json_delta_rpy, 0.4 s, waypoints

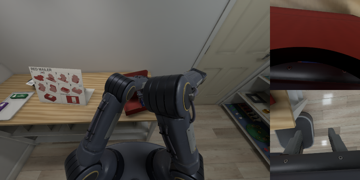R 382 -291 161, -1 0 -100, 0 -100 0, 55. L 501 -75 17, 0 0 -100, 31 -95 0, 55. Base. Head 0 49. Camera 51 -1 668, 66 0 -75, 0 -100 0

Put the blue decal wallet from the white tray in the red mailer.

{"right": {"position": {"x": 0.0, "y": 0.1, "z": 0.0}}, "left": {"position": {"x": 0.1, "y": 0.5, "z": -0.3}, "rotation": {"roll": 0.0, "pitch": -0.1, "yaw": 0.0}, "grip": 0.64}, "base": {"forward": 0.0, "left": -0.1, "turn_left": 0.0}}
